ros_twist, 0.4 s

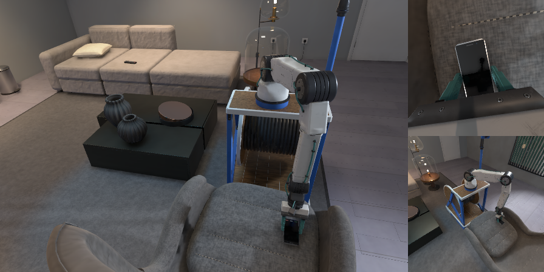R 740 116 467, 34 0 -94, 0 -100 0, 65. Camera 1518 -34 1491, -79 -24 -57, -25 97 -5

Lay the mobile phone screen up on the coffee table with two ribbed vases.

twist: {linear: {x: 0.006, y: -0.018, z: 0.137}, angular: {x: 0.00, y: 0.00, z: -0.04}}
gripper: {position: 0.055}
